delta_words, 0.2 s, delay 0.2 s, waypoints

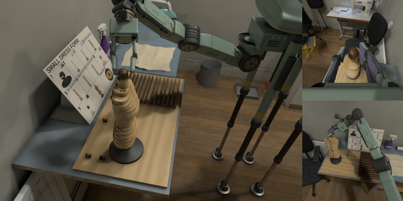R -64 366 571, 4 55 -84, -100 1 -5, 38. Base. Camera 756, 3 65 76, 100 -4 0

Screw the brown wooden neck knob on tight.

R left 2 down 1 tipaway 0 B500500500
